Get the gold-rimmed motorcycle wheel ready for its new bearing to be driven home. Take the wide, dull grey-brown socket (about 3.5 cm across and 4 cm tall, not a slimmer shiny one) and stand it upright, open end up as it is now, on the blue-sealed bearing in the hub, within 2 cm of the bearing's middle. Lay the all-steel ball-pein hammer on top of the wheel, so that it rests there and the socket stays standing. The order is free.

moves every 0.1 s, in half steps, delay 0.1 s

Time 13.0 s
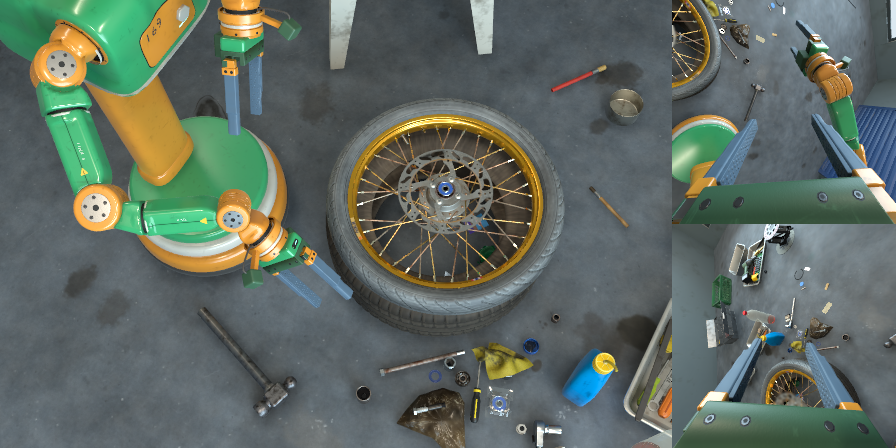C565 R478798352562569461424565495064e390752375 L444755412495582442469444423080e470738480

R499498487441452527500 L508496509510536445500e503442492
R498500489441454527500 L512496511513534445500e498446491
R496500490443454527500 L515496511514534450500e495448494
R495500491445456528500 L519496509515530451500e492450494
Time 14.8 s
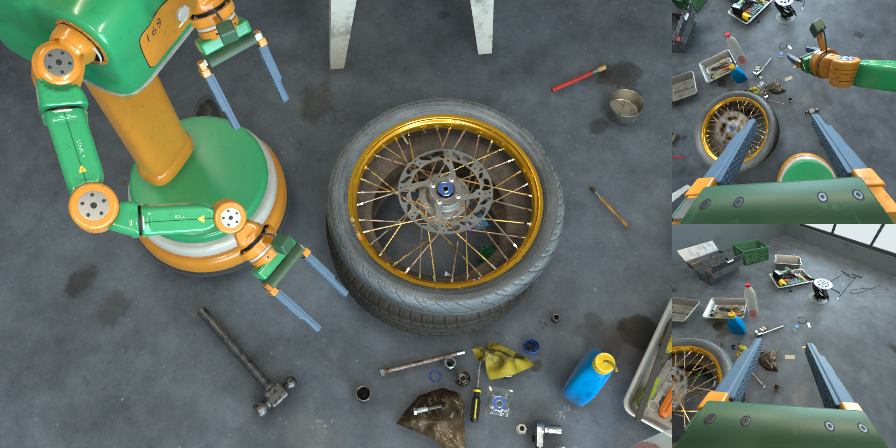C565 R477798347566557452441500419064e389749373 L450753415531582452416500445080e468715477

hold
R499502501 L499504501
R499510501e503510500 L499510501e501512501
R500516503e501518499 L500518503e501520501
R500522503e501526499 L500524503e501526501
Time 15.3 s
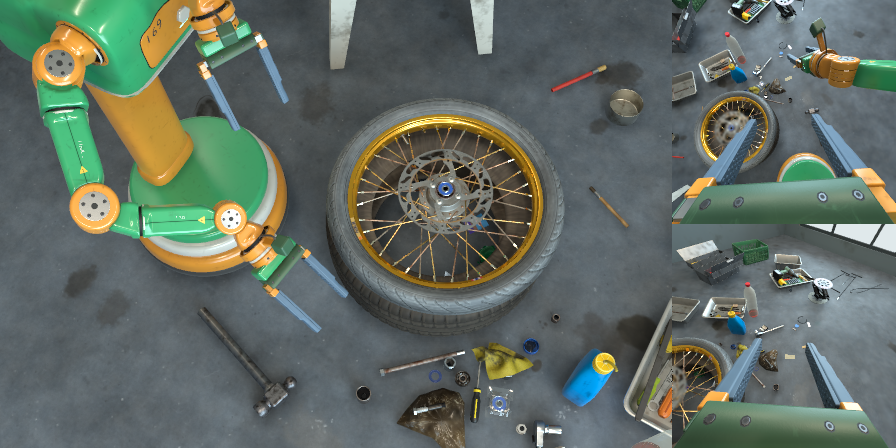C565 R477800347566557452441500419064e389749373 L450755415531582452416500445080e468716477

R499528501e501530501 L500528503e501530501
R499534501e501536501 L499534501e501536501
R500540503e501542501 L499542501e501542501
R500546503e501546501 L500548503e501548501
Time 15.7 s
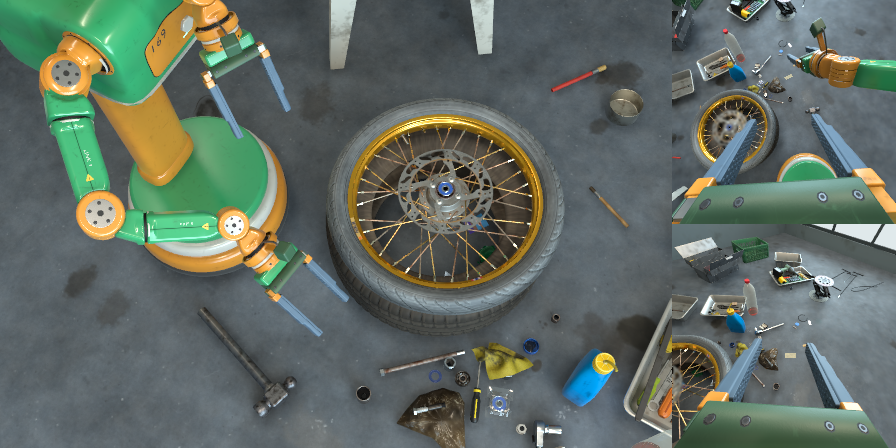C565 R477807347566557452441500419064e389756373 L450762415531582452416500445080e468722477

R499552501e503548503 L500552503e501550501
R499548501e503546503 L500548503e501548501
R500544503e503544503 L499544501e501546501
R500540503e503542500 L497542503e500544500
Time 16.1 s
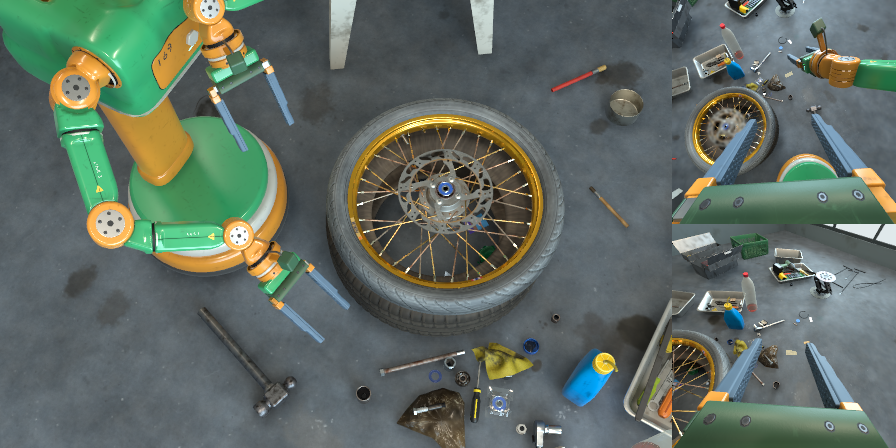C565 R477818347566557452441500419064e389765373 L450772415531582452416500445080e469732477

R500540503e501542499 L499542501e500544500
R499544501e501546501 L500544503e501546501
R499542501e501544501 L500542503e501544501
R500540503e501542501 L500542503e501542501
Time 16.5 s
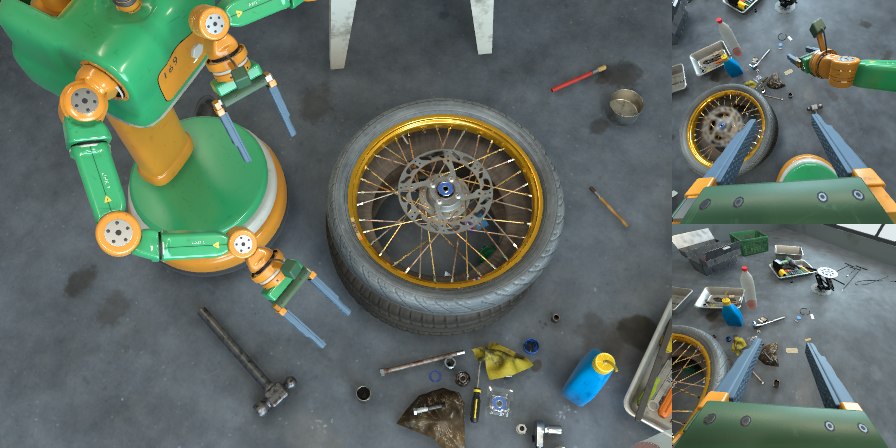C565 R477827347566557452441500419064e389775373 L450782416531582452416500445080e469741477

R500538503e503540500 L499540501e500542500
R499542501e501542501 L499542501e500544500
R499536501e500540500 L500538503e501540501
R499536501e500540500 L500536503e501540501
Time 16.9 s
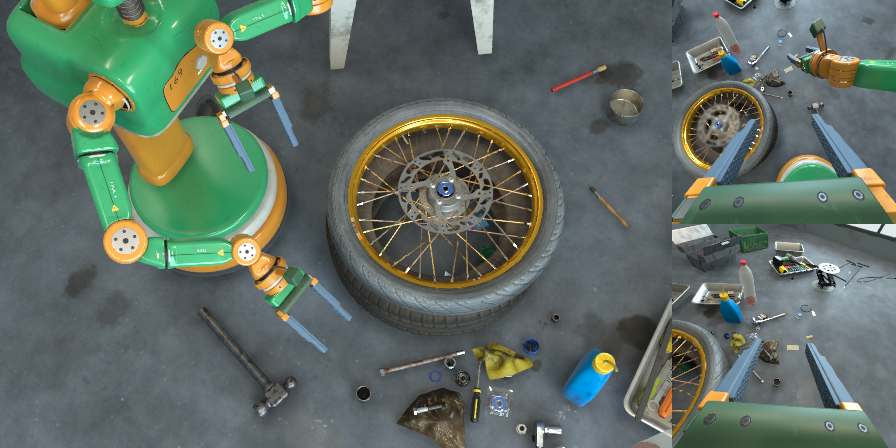C565 R477837347566557452441500419064e389786373 L450791415531582452416500445080e469752477

R500536500e503540500 L499536501e500540500
R500542500e503542500 L499544501e500544500
R500542503e503544500 L499544501e501544501
R500544503e501546501 L500544503e501546501
